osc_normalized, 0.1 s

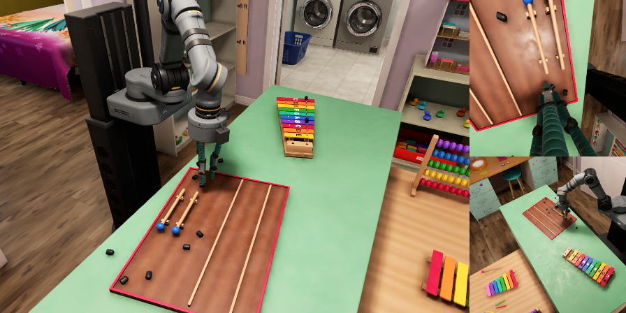R 465 -248 59, -5 -5 -100, -77 -63 7, 20. Base. Camera 877 -885 665, -36 73 -58, 89 46 2

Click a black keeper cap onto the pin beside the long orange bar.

[-0.023, 0.032, -0.019, 0.000, 0.000, 0.000, 0.68, 0.000, 0.000, 0.000]
